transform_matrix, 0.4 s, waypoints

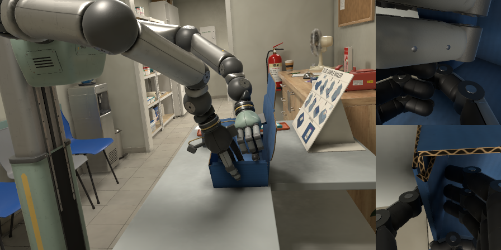R 569 -122 48, 38 10 -92, -4 100 9, 14, tips 0 -19 145, 23 15 145, 0 13 146, -23 12 146. L 628 -119 79, 15 -59 -79, 18 81 -57, 0, tips 0 -15 136, 23 -11 108, 0 -11 108, -23 -11 109. Base. Camera 604 -986 393, -18 96 -22, 98 16 -10
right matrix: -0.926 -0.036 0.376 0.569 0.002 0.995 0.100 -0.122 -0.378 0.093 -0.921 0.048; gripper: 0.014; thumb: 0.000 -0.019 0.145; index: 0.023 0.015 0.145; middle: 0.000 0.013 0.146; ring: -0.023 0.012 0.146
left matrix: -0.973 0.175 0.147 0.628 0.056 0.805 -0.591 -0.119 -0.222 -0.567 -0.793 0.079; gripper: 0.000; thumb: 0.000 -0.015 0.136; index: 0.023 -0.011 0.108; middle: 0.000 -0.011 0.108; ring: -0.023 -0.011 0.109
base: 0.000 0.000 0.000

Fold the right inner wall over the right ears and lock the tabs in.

right matrix: -0.926 -0.039 0.375 0.569 0.000 0.995 0.102 -0.121 -0.377 0.094 -0.921 0.047; gripper: 0.000; thumb: 0.000 0.012 0.129; index: 0.023 -0.001 0.139; middle: 0.000 -0.003 0.140; ring: -0.023 -0.001 0.140
left matrix: -0.975 0.174 0.139 0.624 0.063 0.814 -0.577 -0.118 -0.213 -0.554 -0.805 0.093; gripper: 0.014; thumb: 0.000 0.022 0.153; middle: 0.000 -0.011 0.109
